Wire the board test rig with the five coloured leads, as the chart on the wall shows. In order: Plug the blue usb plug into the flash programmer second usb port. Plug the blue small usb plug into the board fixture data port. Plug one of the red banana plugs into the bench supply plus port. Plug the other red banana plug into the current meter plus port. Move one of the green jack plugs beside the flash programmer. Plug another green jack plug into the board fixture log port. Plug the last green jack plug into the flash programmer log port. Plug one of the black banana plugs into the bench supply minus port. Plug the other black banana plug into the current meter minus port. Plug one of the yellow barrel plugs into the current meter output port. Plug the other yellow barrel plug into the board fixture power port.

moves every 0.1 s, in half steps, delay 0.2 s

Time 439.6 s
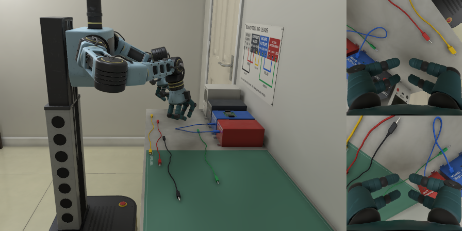C518 R512596531525597500563483576015t519484609i519516609m481515609r481485609e452539470 L499595594525596487429527565014t519515609i519485610m481485609r481515609e473566673

R445514429506548508500 L466518479492454514500e508500480
R445518427506548510500 L466518479494454516500e512492478
R445520429506548512500 L466520477496454518500e514490478
R445522429506548514500 L466522477498456520500e514488476
R449526433506546516500 L468528478500456520500e514490476
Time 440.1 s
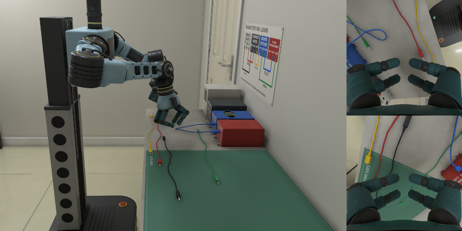C518 R503598518523597496582482554015t519484609i519516609m481515609r481485609e436534465 L493598590521597487412524541014t519515609i519485610m481485609r481515609e473568669

R453534439506546518500 L470534482502456520500e506502474
R463548451508542520500 L478550486506458522500e500514470
R476560466510538520500 L486560490510462522500
R486560482508530520500 L492562494512470520500
R494552492508522516500 L494552498510478514500
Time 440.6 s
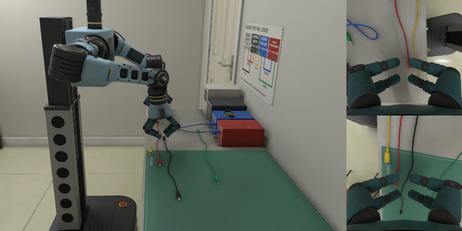C518 R493604505512599496596489524015t519484609i519516609m481515609r481485609e426531464 L487604585511599492401512512014t519515609i519485610m481485609r481515609e475567663

R496534498504514510500 L496534500506486508500
L496518502
hold
L498500502500500500500
hold
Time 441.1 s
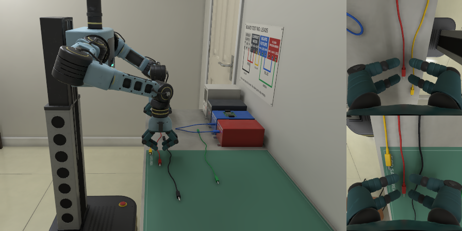C518 R490614501500600500600500506015t519484609i519516609m481515609r481485609e429533464 L485614584500600500400500494014t519515609i519485610m481485609r481515609e474571659

hold
R500510500 L500510500
R500522498 L500524500500502500500
R498538498 L500540498
R498546498500502500500 L502550498
R498544498 L500548498
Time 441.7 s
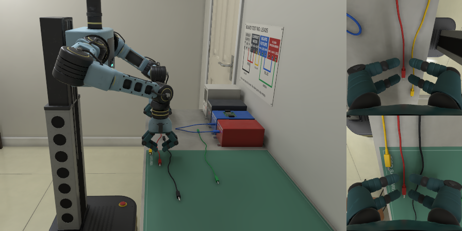C518 R491616501500600500600500506015t519484609i519516609m481515609r481485609e429533464 L485616584500600500400500494014t519515609i519485610m481485609r481515609e473571659

R498536500 L498538500
R498522502500500500500 L498522502
hold
hold
Li500499500
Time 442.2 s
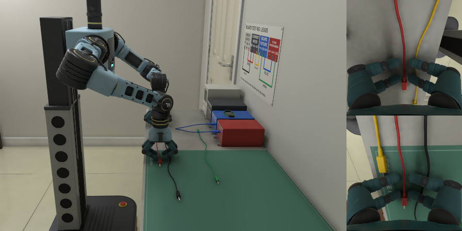C518 R490624501500600500600500505015t519484609i519516609m481515609r481485609e432535465 L486624583500600501400500495014t519515609i519485609m481485609r481515609e472573659

R498502502m500501500r500499500
Lm500499500r500501500
Rt500505500i500495500m500495500r500505500 Lt500496500i500504500m500505500r500495500
Li500505500
Rt500505500i500495500 Lt500496500
Rt500505500i500495500m500495500r500504500 Lt500496500i500504500m500505500r500495500
Rt500504501i500496501m500496501r500504501 Lt500496501i500504501m500504501r500496501
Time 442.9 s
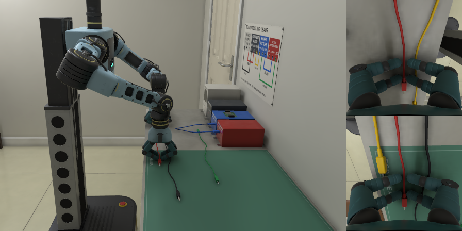C518 R490624501500600500600500505008t519488609i519512609m481512609r481488609e432535465 L486624584500600500400500495009t519512609i519487609m481488609r481512609e472574659

Rt500504501i500496501m500496501r500504501 Lt500496501i500504501m500504501r500496501
Rt500505500i500495500m500501500r500499500 Lt500496500i500504500m500499500r500501500
Rt500505500i500495500m500501500r500499500 Lt500495500i500505500
Rt500506500i500494500 Lt500495500i500505500
Rt500503498i500496497m500496498r500504498 Lt500495500i500505500
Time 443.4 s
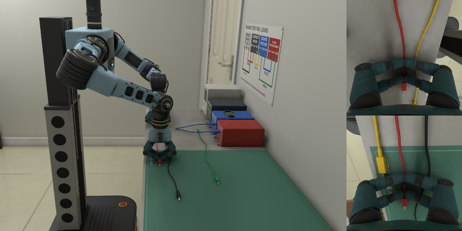C518 R490624501500600500600500505000t519494610i519507610m481509609r481491609e432535465 L486624584500600500400500495000t519506609i519493609m481491609r481509609e472574659

Rt500504496i500494495m500494496r500506496 Lt500495499i500506499
Ri500493495m500494497r500506497 Lt500498498i500502498m500501500r500499500
Rt500504497i500494496m500496498r500504498 Lt500493494i500510492m500509494r500491494
Lt500489489i500517484m500515487r500485487
Lt500488489m500515487r500486487
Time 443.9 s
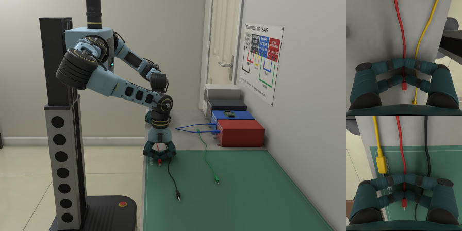C518 R490624501500600500600500505000t519495609i519507609m481507608r481493608e432535465 L486624584500600500400500495000t519505610i519493610m481491609r481509609e472574659

Lt500489491i500516486m500511491r500489491
Lm500512490r500488490
Lt500489490i500517485
Lt500488490m500513489r500487489
Li500518484
Lt500488489i500518483m500514488r500486488
Lm500514487r500486487
Rt500501499i500497498m500499499r500501499 Lt500487488i500519482
Rt500495499i500503499m500503500r500497500 Lm500515486r500485486
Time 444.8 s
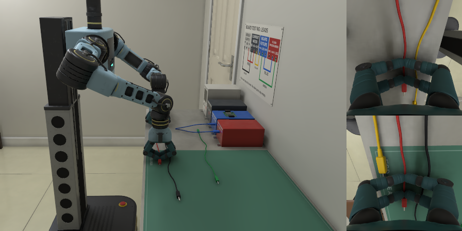C518 R490624501500600500600500505000t519495609i519507609m481507609r481492609e432535465 L486624584500600500400500495000t519505609i519493609m481494607r481506607e472574659

Rt500492500i500506500m500506501r500494501 Li500520481
Rt500492500i500507500m500506500r500494500 Lt500486487i500520480m500516485r500484485
Rt500493501i500507501m500506501r500494501
Rt500495501m500505501r500495501
Rt500496501i500504501m500504501
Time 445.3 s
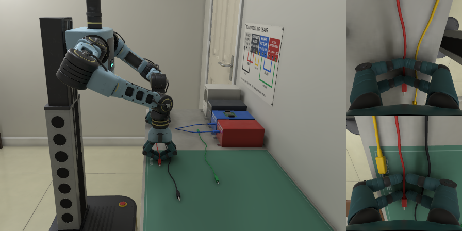C518 R490624501500600500600500505006t519489608i519511608m481511608r481489608e432535465 L486624584500600500400500495000t519504609i519493609m481494607r481506607e472574659

hold
Rt500499500i500501500m500501500r500499500
R498500504t500504498i500494497m500494497r500505497
Rt500509495i500487492m500487492r500513492
Rt500512491i500482486m500482486r500518486
Rt500511492i500484487m500484487r500516487
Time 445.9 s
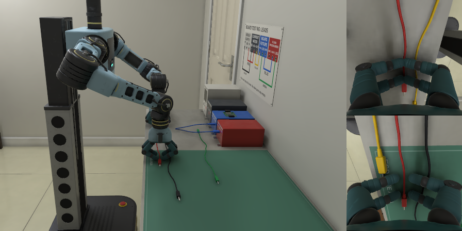C518 R490624501500600500600500505013t519485608i519514608m481514608r481485608e432535465 L486624584500600500400500495000t519504609i519493609m481494607r481506607e472574659

Rt500509494i500489493m500486490r500514490
Rt500508495i500491495
hold
hold
Rt500506495i500492494m500488489r500512489
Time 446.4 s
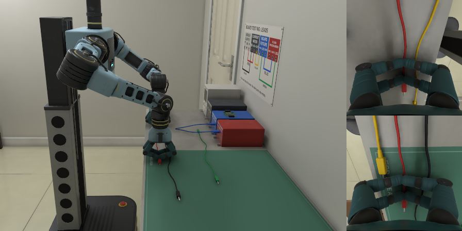C518 R490624501500600500600500505000t519493605i519503602m481506605r481493605e432535465 L486624584500600500400500495000t519504609i519493609m481494607r481506607e472574659

Rt500503498i500496498m500491493r500509493
Rt500500499i500501500m500495496r500505496
Rt500500501i500502503m500498500r500502500
Rt500504498i500496499m500492495r500508495
Rt500509493i500489492m500486488r500515488
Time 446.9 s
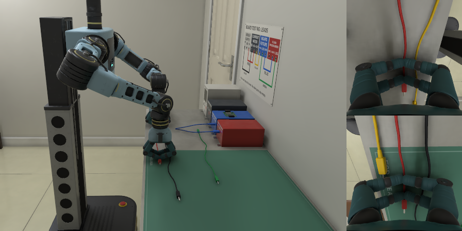C518 R490624501500600500600500505000t519492606i519504603m481506606r481494606e432535465 L486624584500600500400500495000t519504609i519493609m481494607r481506607e472574659

Rt500510492i500487489m500484486r500516486
Rt500510492i500488490 L498502502
R500494502t500510492i500488490m500484485r500516485 L498498502
hold
Rt500510492i500487490
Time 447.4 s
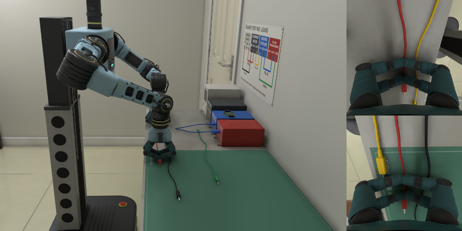C518 R490624501500600500600500505000t519493606i519503604m481506607r481494607e432535465 L486624584500600500400500495000t519504609i519493609m481494607r481506607e472574659

Rm500483484
hold
R498492502t500511492r500517484 L498492502
R498482502 L498482502
R498458506500498500500 L500458504500502498500
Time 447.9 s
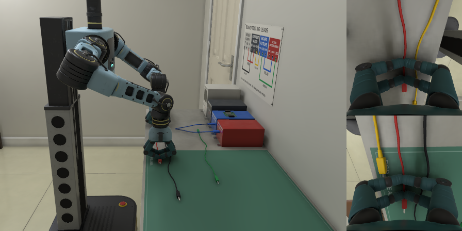C518 R491623501500600500600500505000t519493606i519503604m481506607r481494607e432535465 L486624584500600500400500495000t519504609i519493609m481494607r481506607e472574659

R500436512500494498500t500511491i500486489 L502436506500506498500
R506426532498484494500m500483483 L508426516500516492500
R513430554496470490500 L516430528498528488500
R521440572496460488500i500486488 L525440536498538482500
R523450582496456486500 L529450542498544480500
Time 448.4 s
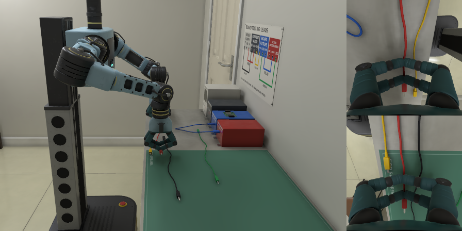C518 R491615503501600500600499508000t519494607i519503605m481506608r481494608e430533464 L486616584502600500400502498000t519504609i519493609m481494607r481506607e473571660

R523456586496454486500 L531456542498546480500
R523458588496454484500 L531458544500546480500
R523460588496452484500 L531460544500546480500
R523460588496452484500 L531462544500546482500
R525464590496452486500 L531464544500546482500
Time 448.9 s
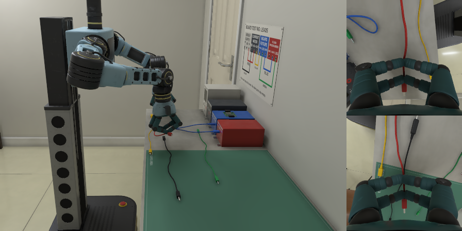C518 R496604519511599499591490539000t519494607i519503605m481506608r481494608e437536465 L493605592515599495405516529000t519504609i519493609m481494607r481506607e475565669

R527466590496452488500 L533468546500546484500
R527470592496450488500 L533472546502546486500
R529472592496450488500e579516539 L533476546504546490500
R531474592496450490500e581512545 L535478545506546492500
R531478592496450490500 L535482545508546492500
